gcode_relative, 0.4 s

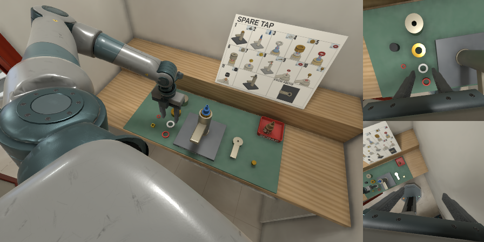R 463 -181 776, 4 -13 -99, -22 -97 12, 128. L 396 411 73, 0 0 -100, 33 -94 0, 56. Base. Head 44 56. Camera 105 52 719, 40 39 -83, 70 -72 0

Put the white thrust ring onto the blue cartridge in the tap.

T2 G91 G1 X-0.1 Y0.8 Z-10.5 A0.0 B0.1 C0.0 S55.7
